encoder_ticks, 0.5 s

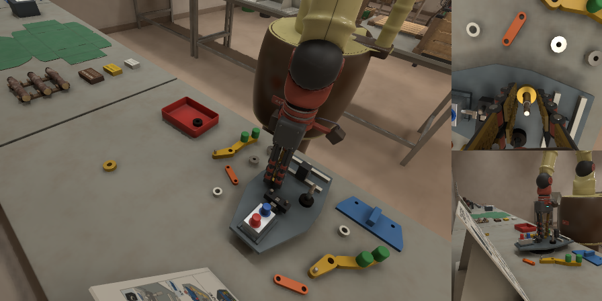R joints -18 20 42 97 1 20 99, 491 151 67, 0 1 -100, -99 -14 0, 31. Torso joints 273. Base. Camera 888 255 504, -60 -39 -70, -61 79 8
1844,2280,2530,3150,2057,2275,3174,31,273,0,0,2048

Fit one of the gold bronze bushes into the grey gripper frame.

1844,2284,2531,3147,2057,2272,3174,45,273,0,0,2048
